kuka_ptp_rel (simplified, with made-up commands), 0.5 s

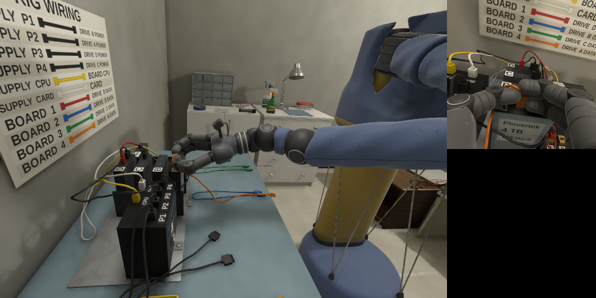R joints 81 9 117 122 -16 -41 6, 284 -989 975, -1 -96 -27, -99 -3 15, 0, tips 0 -13 157, 15 5 158, -15 16 160. Torso joints 684. Base. Camera 787 -902 1231, -91 9 -41, 7 100 7

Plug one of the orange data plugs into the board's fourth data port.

PTP_REL {A1 0.12, A2 -0.08, A3 -0.15, A4 0.22, A5 0.08, A6 -0.11, A7 -0.06}
GRIP(34.5)
SET_thumb({thumb_x 0.0, thumb_y -27.0, thumb_z 7.3})
SET_index({index_x 0.0, index_y 25.7, index_z 4.1})
SET_middle({middle_x 0.0, middle_y 19.2, middle_z 3.9})
